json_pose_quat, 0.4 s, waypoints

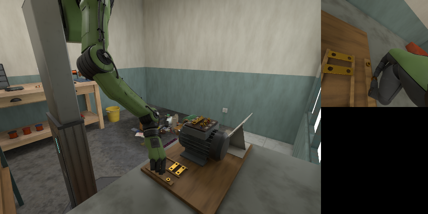R 59 -520 38, -9 -1 -100, -45 -89 5, 2, tips 17 34 106, 19 58 108, 7 43 66, -10 40 58. Base. Camera -271 -861 469, 68 66 -32, 70 -72 -1
{"arm": {"position": [0.059, -0.520, 0.038], "rotation": [0.014, 0.972, -0.232, -0.045], "gripper": 0.002, "thumb": [0.017, 0.034, 0.106], "index": [0.019, 0.058, 0.108], "middle": [0.007, 0.043, 0.066], "ring": [-0.010, 0.040, 0.058]}, "base": [0.000, 0.000, 0.000]}

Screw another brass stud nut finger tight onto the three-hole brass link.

{"arm": {"position": [0.058, -0.521, 0.043], "rotation": [0.016, 0.972, -0.232, -0.045], "gripper": 0.000, "thumb": [0.019, 0.040, 0.103], "index": [0.020, 0.052, 0.105], "middle": [0.007, 0.044, 0.063], "ring": [-0.010, 0.041, 0.056]}}
